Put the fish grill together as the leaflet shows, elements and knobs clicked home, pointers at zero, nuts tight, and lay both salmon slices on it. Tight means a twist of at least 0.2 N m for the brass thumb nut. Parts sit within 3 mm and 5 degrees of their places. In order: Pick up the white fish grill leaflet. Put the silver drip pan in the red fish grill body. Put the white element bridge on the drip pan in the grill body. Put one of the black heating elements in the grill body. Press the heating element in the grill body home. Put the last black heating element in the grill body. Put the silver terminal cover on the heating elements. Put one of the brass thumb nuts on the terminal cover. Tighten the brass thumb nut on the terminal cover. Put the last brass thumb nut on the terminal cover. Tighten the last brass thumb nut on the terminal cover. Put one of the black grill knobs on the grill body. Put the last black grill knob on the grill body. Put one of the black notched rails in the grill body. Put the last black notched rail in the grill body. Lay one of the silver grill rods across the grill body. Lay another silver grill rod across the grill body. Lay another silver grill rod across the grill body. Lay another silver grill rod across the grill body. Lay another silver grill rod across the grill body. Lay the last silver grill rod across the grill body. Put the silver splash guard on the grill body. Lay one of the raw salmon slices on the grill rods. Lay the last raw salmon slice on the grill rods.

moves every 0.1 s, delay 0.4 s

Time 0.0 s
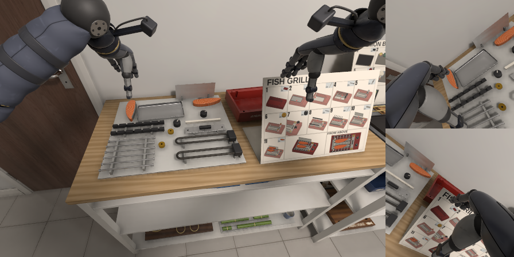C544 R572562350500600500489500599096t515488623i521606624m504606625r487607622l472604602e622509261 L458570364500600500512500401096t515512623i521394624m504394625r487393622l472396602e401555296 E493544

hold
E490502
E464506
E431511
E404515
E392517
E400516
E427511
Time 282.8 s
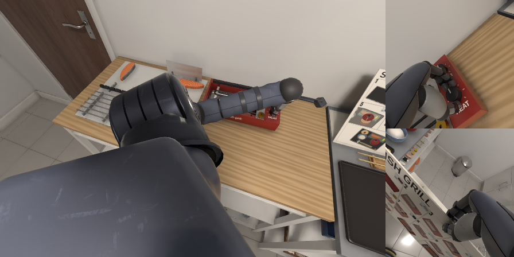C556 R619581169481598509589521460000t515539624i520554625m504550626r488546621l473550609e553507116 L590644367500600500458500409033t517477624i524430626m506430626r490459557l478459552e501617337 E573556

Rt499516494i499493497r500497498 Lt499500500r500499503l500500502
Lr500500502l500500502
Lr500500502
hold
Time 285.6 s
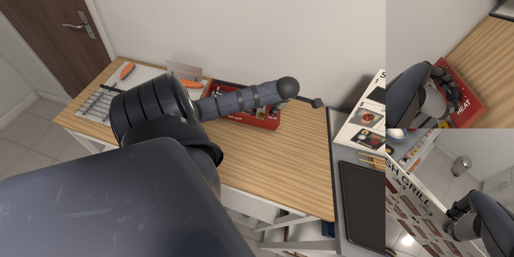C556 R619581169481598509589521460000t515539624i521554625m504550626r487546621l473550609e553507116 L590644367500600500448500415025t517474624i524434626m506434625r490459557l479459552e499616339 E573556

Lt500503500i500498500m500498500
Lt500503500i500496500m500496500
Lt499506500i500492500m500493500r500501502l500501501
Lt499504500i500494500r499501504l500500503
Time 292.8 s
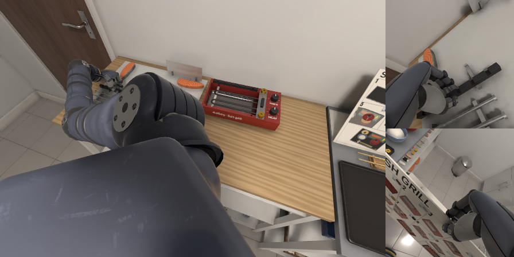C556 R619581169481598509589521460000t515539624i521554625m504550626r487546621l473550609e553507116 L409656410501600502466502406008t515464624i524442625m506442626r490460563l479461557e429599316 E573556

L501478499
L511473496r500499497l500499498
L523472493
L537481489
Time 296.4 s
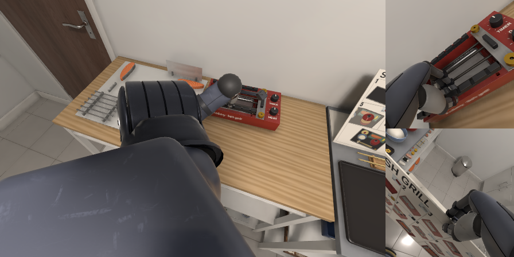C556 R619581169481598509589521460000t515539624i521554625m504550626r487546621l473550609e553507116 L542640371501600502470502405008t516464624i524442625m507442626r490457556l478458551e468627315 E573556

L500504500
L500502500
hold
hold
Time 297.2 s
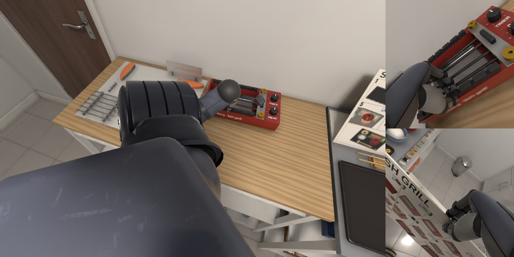C556 R619581169481598509589521460000t515539624i521554625m504550626r487546621l473550609e553507116 L542645371500600504469504405008t515464624i524442625m507442626r490457556l478458551e467628313 E573556

Lt500503500i500496500m500496500
Lt500504500i500495500m500496500
Lt500505500i500496500m500495500r500502504l501502503
Rt499516494i499490496 Lr500501504l500501503
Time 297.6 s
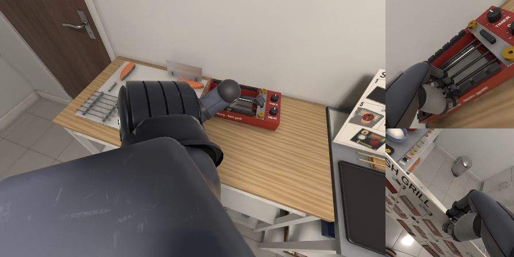C556 R619581169481598509589521460000t515539624i521554625m504550626r487546621l473550609e553507116 L542645371500600504469504405010t515466625i524441625m507441626r490457556l478458551e467628313 E573556

Lr500502507l501502505
Ll500501503
Lr500500504
Lr500500502l500500502
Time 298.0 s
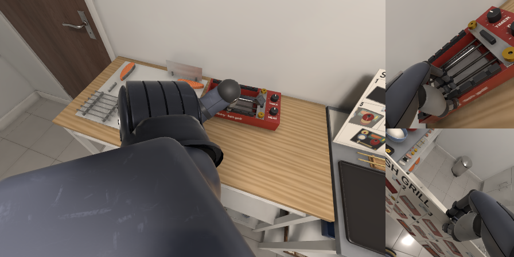C556 R619581169481598509589521460000t515539624i521554625m504550626r487546621l473550609e553507116 L542645371500600504469504405019t515470625i524436625m507437626r490458557l478458551e467628313 E573556

Lr500500502
hold
R500494500e500495500 L500495500r500500502l501500502e498493503
R500486500e500486500 L500487500e498485503
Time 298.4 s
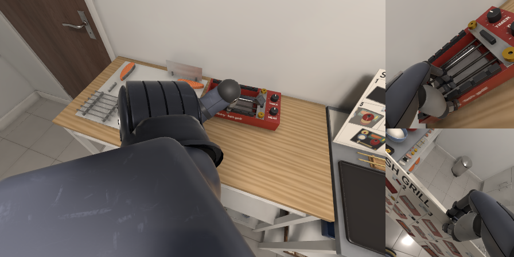C556 R619581169481598509589521460000t515539624i520553625m504550626r487546621l473550609e553507116 L542645371500600504469504405022t515472625i524435625m507435626r490459563l478460556e467628313 E573556

R499478500e499480500 L499480500e500480501
R499476500e499479500 L499477500e501479501
R499478500e500479500 L500478500e501480501
R500483500e501481500 L500483500e500480499
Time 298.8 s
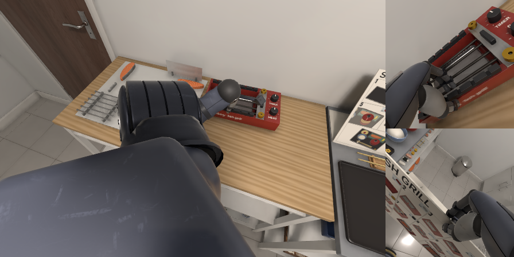C556 R619581169481598508589521460000t515539624i520553625m504550626r487546621l473550609e553507116 L542645371500600504469504405022t515472625i524435625m507435626r490459565l478460558e467627313 E573556

R500491500e502489500 L500492500e499488499
Le500497500
hold
hold
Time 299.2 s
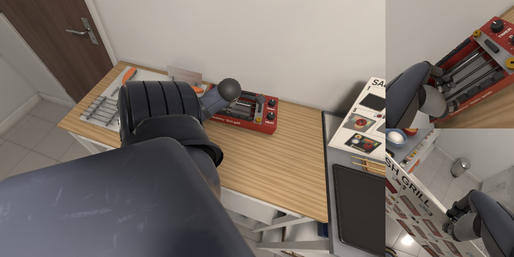C556 R619581169481598508589521460000t515539624i520553625m504550626r487546621l473550609e553506116 L542644371500600504469504405022t515472625i524435625m507435626r490459566l479460559e467626314 E573556

hold
hold
Lt500503500i500495501m499502498
Lt499513502i498483503m498513489
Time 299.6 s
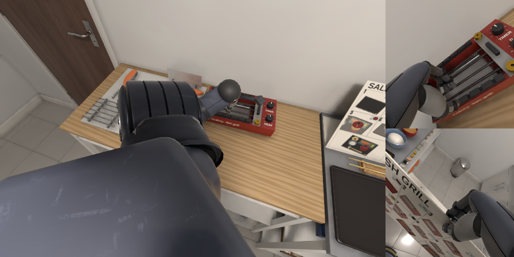C556 R619582169481598509589521460000t515539624i520553625m504550626r487546621l473550609e553507116 L542645371500600504469503405022t515472625i524435625m507435626r490459566l479460559e466627313 E573556

Lt500527501i498470501m499521471
Lt500532499i495469498m500517462
Lt500527497i494477496m501507467
Lt500516497i494488497m501502481
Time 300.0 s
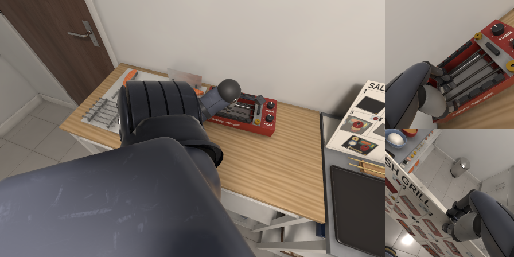C556 R619581169481598509589521460000t515539624i520553625m504550626r487546621l473550609e553507116 L542645371500600504469504405023t515473625i524434625m507435625r490459566l479460559e466627313 E573556

hold
Lm500500495
Lt500498501i499502501m500499496
L496500501t500489502i499510502
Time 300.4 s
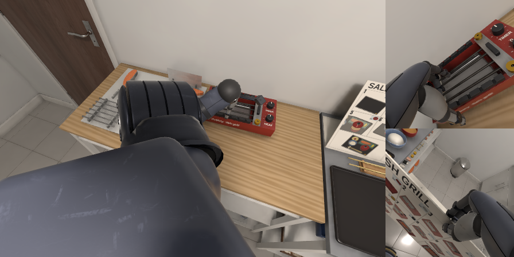C556 R619581169481598509589521460000t515539624i520553625m504550626r487546621l473550609e553507116 L542645371500600504469504405063t515505625i519399625m506456585r490459566l479460559e466627313 E573556

L491501502t500489501i500511501
L485501503t500487501i500514501
L479501505t500492500i500511500
L469503507i500512500
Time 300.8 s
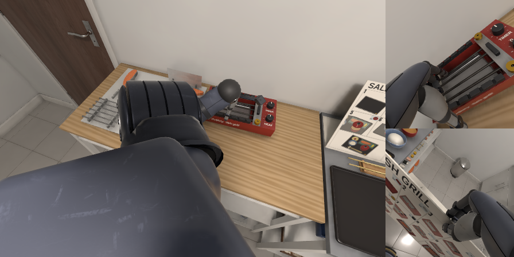C556 R619581169481598509589521460000t515539624i520553625m504550626r487546621l473550609e553507116 L542645371500600504469504405071t515512623i515395624m506456575r490459566l479460559e466627313 E573556

L459504509499500500500t500497498i500511500
L451505511t500492499i500511500
L447505512500501500500t500489500i500512500
L446505512t500488500i500513500
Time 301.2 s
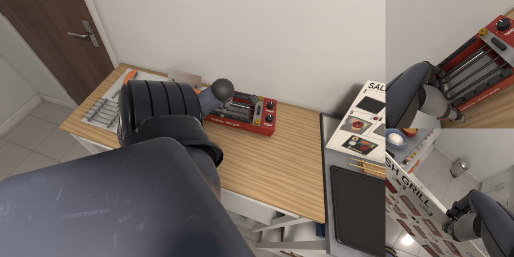C556 R619581169481598509589521460000t515539624i520553625m504550626r487546621l473550609e553507116 L536645372500600504469504405048t515496626i515411626m506456574r490459566l479460559e461626312 E573556

L446505512t500489500i500513500
L446505512499500500500t500490500i500506500
L446505512t500490500i500505500
L446505513t500490500e474476487
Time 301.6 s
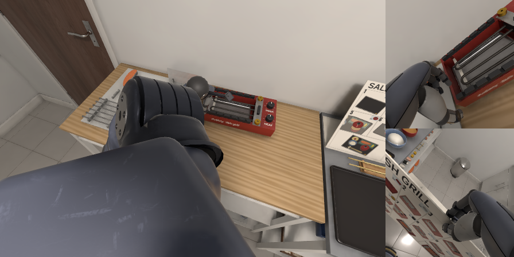C556 R619581169481598509589521460000t515539624i520553625m504550626r487546621l473550609e553507116 L516647377500600503468503405033t515489624i515426626m506456574r490459566l479460559e446620304 E573556

L445506512t500499500i500504499e477476489
L445506512t500496499i501508498m500500499r500500498l500500499e488488487
L446505512500500500500t500495500i500501500m500500501r500501500l500501500e497498488
L447505512t500496499i500502499m500501500r500500499e500501492
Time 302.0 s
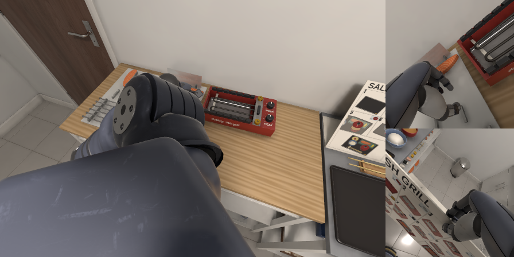C556 R619581169481598509589521460000t515539624i520553625m504550626r487546621l473550609e553507116 L492649382500600502468502405015t515476624i515437626m506456574r490459566l479460559e433611296 E573556

L446505512500501501500t500500501i500496501m500500501r500500501l500500501e500500497
L446505512t500499500e501501502
L446506512499500500500e498496506
Rt498516494m500497499r501499500 L446506512499500500500e494491511
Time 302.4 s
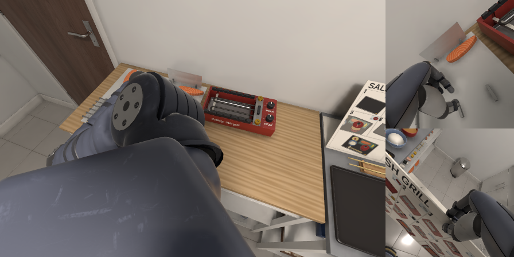C556 R619581169481598509589521460000t515539624i520553625m504550626r487546621l473550609e553507116 L468651387501600502468502405006t515470624i516443625m506456574r490460566l479461559e427605291 E573556

R500499501 L446505513i499500500e497494514
L446505513e503500518
L447505512500501501500e502497522
L448505512e499491526
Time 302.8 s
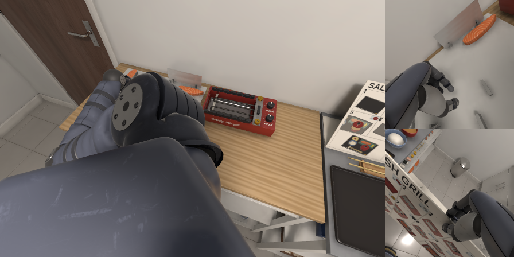C556 R619581169481598509589521460000t515539624i520553625m504550626r487546621l473550609e553507116 L444654393501600501467501406005t515468624i516440626m506456575r490460566l479461560e426604291 E573556

L448505511
L457504509
L469503507499500501500
L483502504
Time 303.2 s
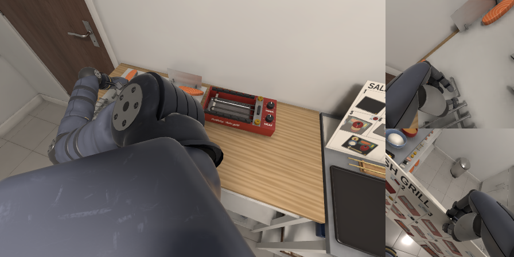C556 R619581169481598509589521460000t514539624i520553625m503551627r488547622l473550609e554507116 L420656398501600500466500406005t515468624i515439626m506456575r490460567l479461560e426602299 E573556

hold
L499500499
hold
hold
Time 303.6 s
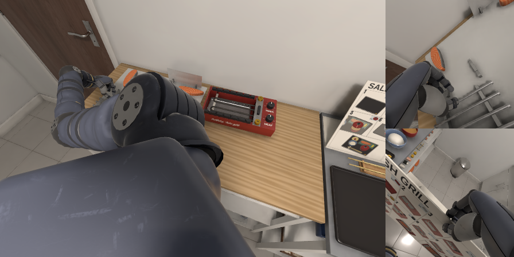C556 R619581169481598509589521460000t514539624i520553625m503551626r488547622l473550609e554507116 L402658402501600500466500406005t515468624i515439626m506456575r490460567l479461560e426597312 E573556

hold
L500510501
L500519501
L501521501
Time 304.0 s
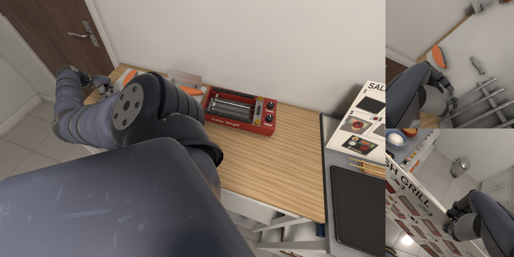C556 R619582169481598509589521460000t514539624i520553625m503551627r488547622l473550609e554507116 L400658402500600499466499406005t515468624i515439626m506456575r490460567l479461560e426596313 E573556

L500519500501500500500
L500516500
L500512500t500497500i501505500
L500507500t500496500
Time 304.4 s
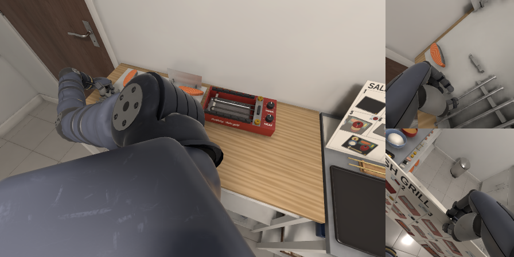C556 R619582169481598509589521460000t514539624i520553625m503551627r488547622l473550609e554507116 L400662403500600499466499406005t515468624i515439626m506456575r490460567l479461560e428597315 E573556

L499503500t500496500i501506500
Lt500496500i501506500
L500500500t500496500
Lt500498499i500504498m500500499r500500499
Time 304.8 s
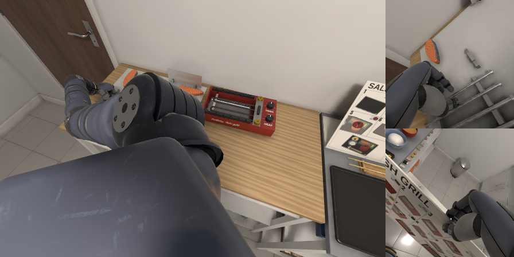C556 R619581169481598509589521460000t514539624i520553625m503551626r488547622l473550609e554507116 L400669403500600500466500406004t515467624i516440626m506456575r490460567l479461560e430599318 E573556

Lt501494498i501508497m500500497r500500497l500500498
Rm501496498r500497498 Ll501500497
Lt500493498i501508497m500500497r500500497
L500499500m500500497r500500497l501499497
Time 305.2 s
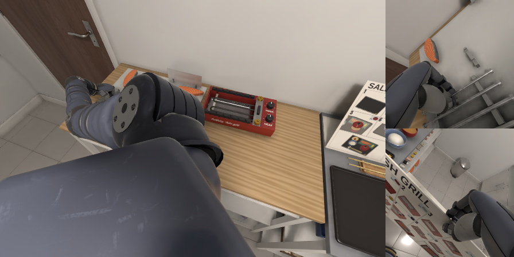C556 R619582169481598509589521460000t514539624i520553625m503551626r488547622l473550609e554507116 L400670403500600500466500406000t515464625i517445626m506456575r490460567l479461560e431599318 E573556

L500495500m500500497r500500497
L500490500m500500497r500500497l500500498
L500485499m500500497r500500497l500500498
L503480499500499500500
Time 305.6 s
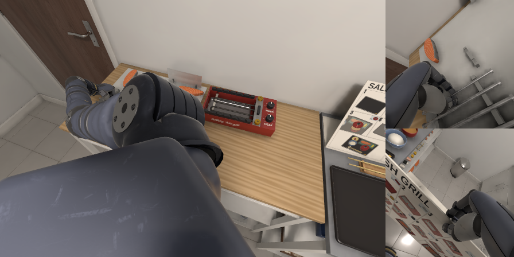C556 R619581169481598508589521460000t514539624i520553625m504550626r487547621l473550609e554507116 L400670402500600500466500406000t515463624i516446626m506456572r490460563l479461557e431599318 E573556

L515476499500495500500t501492498i501507498m500500497r500499498l500499498
L529476497499491499500
L543484494500488499500
L552492493500486500500r499499499
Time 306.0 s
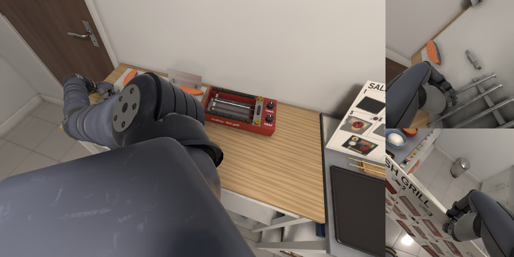C556 R619581169481598508589521460000t514539624i520553625m504550626r487547621l473550609e554507116 L400666402500600500466500406000t515463624i516447625m506456568r490460560l479460554e429599316 E573556

L557496494500485499500e508517476
L557497495500485499500e514521484
L556497495500485499500e519523490
Rt499515495r501498499 L555496495500485499500e523525495
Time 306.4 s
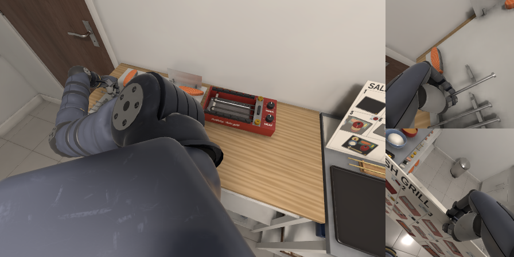C556 R619581169481598508589521460000t514539624i520553625m504550626r487547621l473550609e554507116 L412657401499600500478500403000t515463624i516446626m506456565r490459558l479459552e426601303 E573556

L555496494500485500500
L554497494500485500500
L554496494500484500500
L555496494499484500500
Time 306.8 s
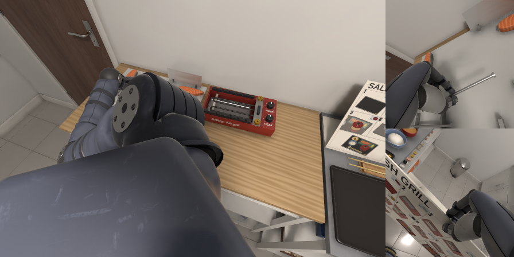C556 R619582169481598508589521460000t514539624i520553625m504550626r487547621l473550609e554507116 L437656398500600500500500400000t515463624i516446626m506456565r490458557l478459552e431609294 E573556

L555497495499485500500
L554497495500485500500
L554497494500485500500t502493498m500499499r500499500
L555496494499485500500e542512518
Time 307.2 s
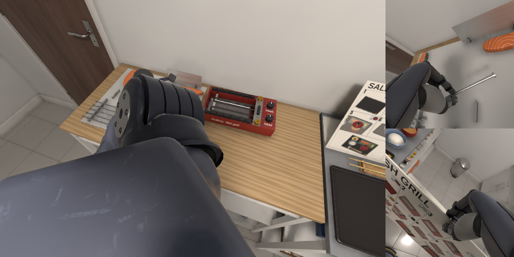C556 R619581169481598508589521460000t514539625i520553625m504550626r488547621l473550609e554507116 L461654395500600501524501403000t515463624i516446626m506456565r490458557l478459552e445621295 E573556

L555496494499485500500e543508520
L554496494499485500500
Rt500516494m500495498r500499500 L554497494500485500500
L555497494500485500500
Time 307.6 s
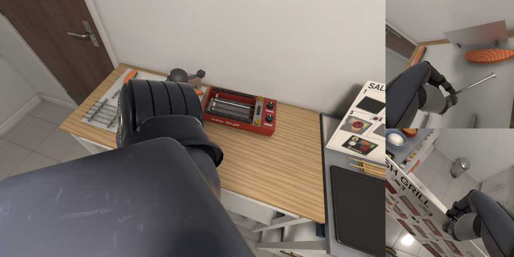C556 R619581169481598508589521460000t514539625i520553625m504550626r488547621l473550609e554507116 L486652393500600501546501411000t515463624i516446626m506456565r490458557l478459552e463629301 E573556

L555496494499485500500e562498506
Rr500497499 L554496494499486500500e563494504
L555497494500486500500
L555497494500485500500
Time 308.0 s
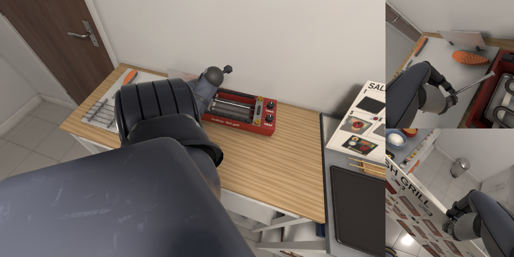C556 R619581169481598508589521460000t514539625i520553625m504550626r488547622l473550609e554507116 L510651390500600501566500425000t515463624i516446626m506455564r490458558l478459552e484632309 E573556

L554496494500485500500
L554497493500485500500
L553499494500486499500
L549502494500487499500
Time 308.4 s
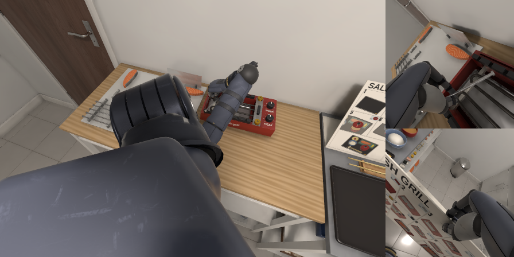C556 R619581169481598509589521460000t515539625i520553625m503550627r487547622l473550609e553507116 L537649387500600500583500444000t515463624i516446626m506455564r490458558l478459552e516627312 E573556

L533510496500491500500
L515516498500496500500
L503513499499498499500
hold
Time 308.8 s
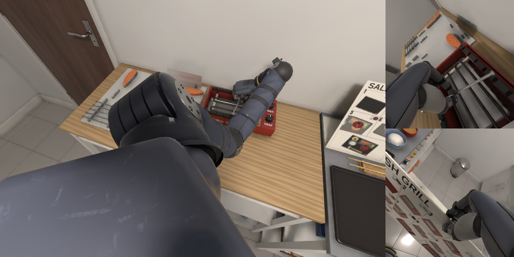C556 R619581169481598508589521460000t515539625i520553625m503550627r487546622l473550609e553507116 L559648384500600500592500461000t515463624i516446626m506455564r490458558l478459552e532619314 E573556

hold
L500500500
hold
hold
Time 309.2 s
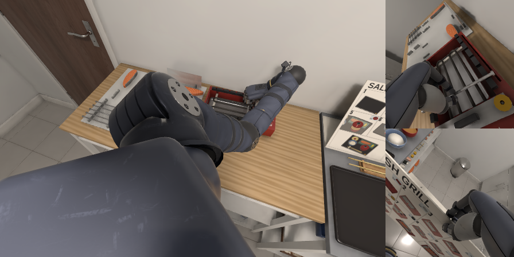C556 R619581169481598509589521460000t515539625i520554625m503550627r487546622l473550609e553507116 L568653383499600500595501470000t515463624i516446626m506455564r490458558l478459552e540613315 E573556

L499501500500499500500
L499502500501498500500
L499502499501498500500
L500503498500498500500
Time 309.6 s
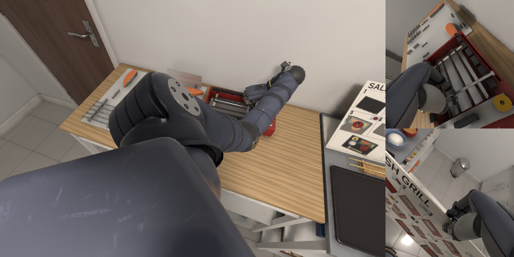C556 R619581169481598509589521460000t515539625i520553625m503550627r487546622l473550609e553507116 L568653383500600500596500470000t515463624i516446626m506455564r490458558l478459552e540613315 E573556

L500504499500498500500
L500505499500498500500
L499506500
L499506500
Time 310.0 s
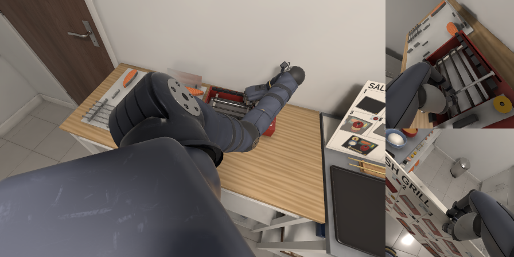C556 R619581169481598508589521460000t515539625i520553625m503550627r487546622l473550609e554507116 L568654383500600501596500472000t515463624i516446626m506455564r490458558l478459552e540613315 E573556

L499504500
hold
Rt499515494i500491496 L500500500
hold
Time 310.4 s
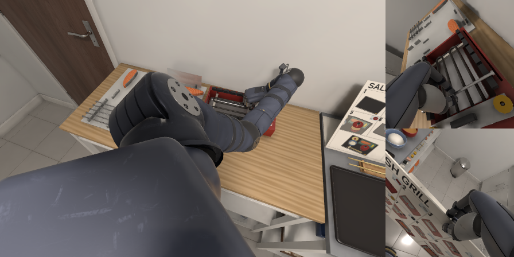C556 R619581169481598509589521460000t515539625i520553625m503550627r487546622l473550609e553507116 L568657383500600500597500475000t515463624i516446626m506455564r490458558l478459552e540613315 E573556

Lt501494498i501505498
L500499500t500498499i500502499
Lt500501500i500499500
L500499500t500502500i500498500
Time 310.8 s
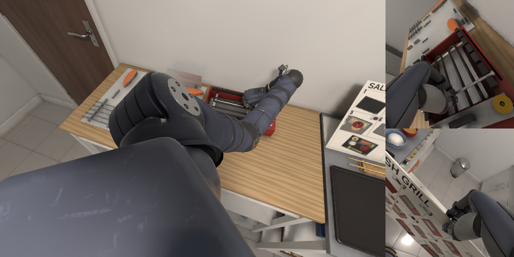C556 R619581169481598509589521460000t515539625i521553625m503550627r487546622l473550609e553507116 L568657383500600500597500475000t515463624i516446626m506455564r490458558l478459552e540613315 E573556

Lt500503500i499497500
Lt500504500i499496500
Lt500503500i499494500m500500502r500502503l500501503
Lt500501500i500496500m500503505r500502504l500501504
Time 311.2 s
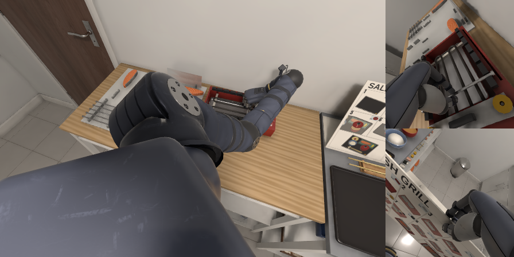C556 R619581169481598509589521460000t515539624i521553625m503550626r487546622l473550609e554507116 L568657383500600500597500475000t515464624i516445626m506455564r490458558l478459552e540613315 E573556

Rr501497498 Lm500501504r500501503l500501502
Lr500500502l500500502
Lm500500502r500500502
Lm500500502
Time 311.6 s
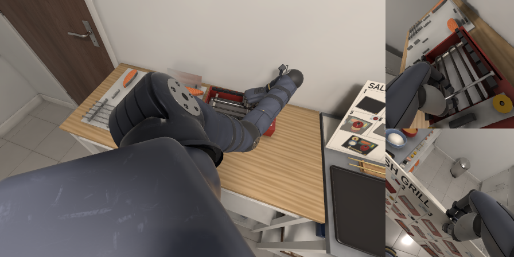C556 R619581169481598509589521460000t515539624i521553625m503550626r487546622l473550609e554507116 L568657383500600500597500475005t515468624i516440626m506455565r490459559l478460554e540613315 E573556

Lm500500502r500500502l501500502
Lm500500502r500500502
L499499500m500500502r500500502
L499495500m500500502r500500502l500500501
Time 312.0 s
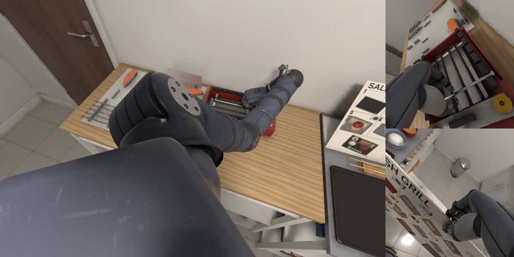C556 R619581169481598508589521460000t515539624i521553625m503550626r487546621l473550609e554507116 L568657383500600500597500475005t515467624i516439626m506456569r490459562l478460556e540613315 E573556

L498491501m500500502
L494488502500502500500m500500502
L487487503500504500500l501501501
L474491506500507500500
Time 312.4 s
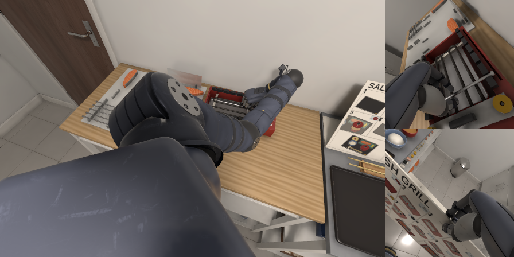C556 R619581169481598509589521460000t515539624i521553625m503550626r487546621l473550609e553507116 L568657383500600500597500475005t515467624i516439626m507457572r490459565l479460558e540613315 E573556

L461497509500511500500
L452501511500513500500
L448501512500514500500
L447502511500515500500
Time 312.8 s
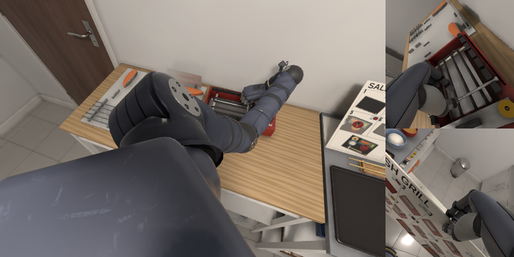C556 R619581169481598509589521460000t515539624i521553625m503550626r487546621l473550609e553507116 L565652383500600500596500472005t515467624i516439626m507457574r490459566l478461559e538615315 E573556

L448503510500515500500
L448502509500515501500e451514496
L447502509500515500500e450511496
L447502509500514500500e451508493
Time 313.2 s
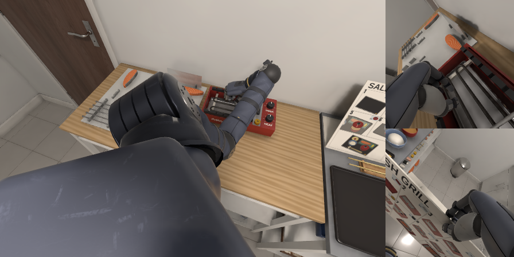C556 R619581169481598509589521460000t515539624i521553625m503550626r487546621l473550609e554507116 L546652388500600500589500455005t515467624i516439626m507457574r490459566l479461560e522625313 E573556

L447502508500514500500e452504491
L447502507500515500500e452502489
L447502506500515500500e452499488
L447502505500515500500e453496487
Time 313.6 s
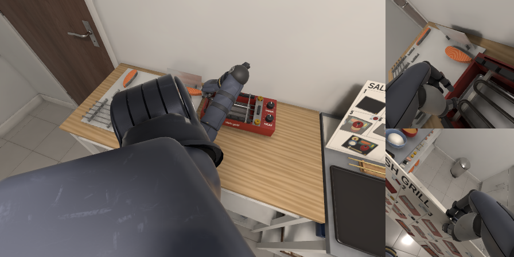C556 R619581169481598509589521460000t515539624i521553625m503550626r487546621l473550609e553507116 L522653392500600500576500435005t515467624i516439626m507457574r490459566l479461560e500631311 E573556

Rm501495497r501498499 L446502505501515500500e455493486
L446503505501514500500e456491486
L447503504500514500500
L447503503500515500500
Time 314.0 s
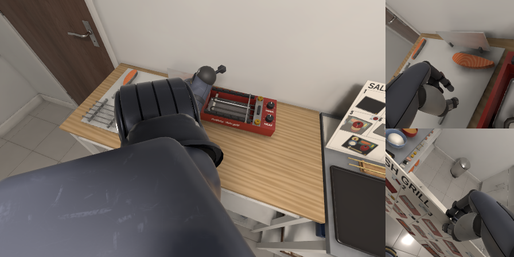C556 R619582169481598509589521460000t515539624i521553625m503550626r487546621l473550609e554507116 L499654395500600500559499419005t515467624i516439626m507457574r490459566l479461560e479632307 E573556

L446503503500515500500
L446503502500515500500
L447502501501515500500
L447502501501514499500
